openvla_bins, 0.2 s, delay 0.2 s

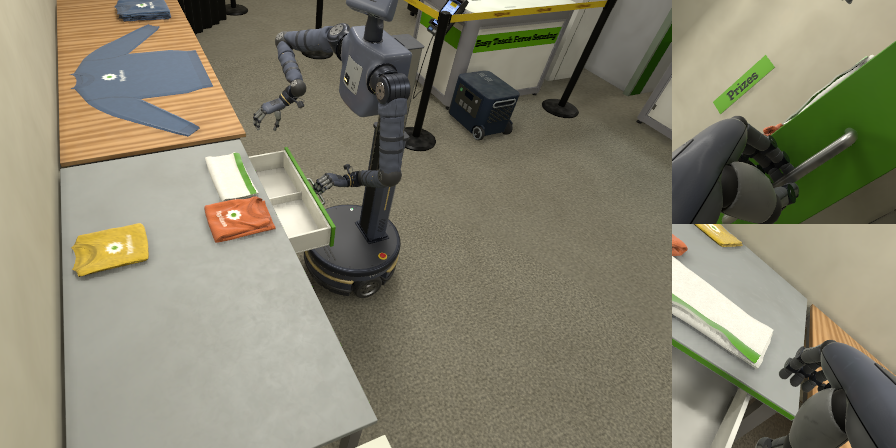R -310 -431 2005, -31 75 59, -86 4 -50, 65, tips 15 7 125, 21 87 125, 4 87 125, -13 87 122, -28 89 109. L -87 -155 2031, -79 60 12, 46 46 76, 5, tips 15 -38 123, 20 -58 125, 4 -58 125, -13 -58 122, -28 -57 109. Base. Camera 2026, 8 -72 -69

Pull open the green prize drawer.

128 128 128 128 128 128 173 128 128 128 128 128 128 128 128 128 128 128 128 128 128 128 128 128 128 128 128 128 0 128 128 128 128 128 128 128 128 128 128 128 128 128 128 128 118 128 128
